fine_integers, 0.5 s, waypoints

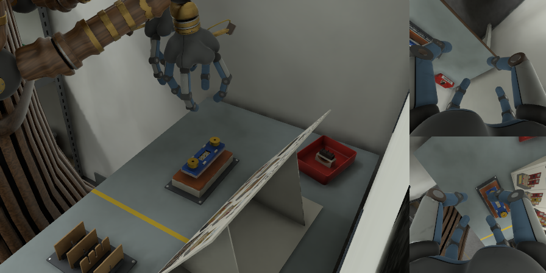R 431 -166 989, 17 3 -98, -50 -86 -12, 70, tips 0 -45 179, 45 0 179, 0 45 179, -44 0 179. L 415 36 974, 26 -16 -95, -67 68 -30, 65, tips 0 42 179, 87 0 179, 0 -42 179, -87 0 179. Base. Camera 246 -990 1485, 19 78 -60, 97 -22 2
43129,-16647,98922,-29482,8003,-2452,7028,0,-4494,17861,4473,-16,17900,21,4494,17866,-4426,17,17890,41482,3565,97357,-11213,27142,-3729,6477,0,4236,17889,8689,21,17899,-15,-4201,17877,-8730,41,17895,0,0,0

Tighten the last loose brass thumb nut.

done
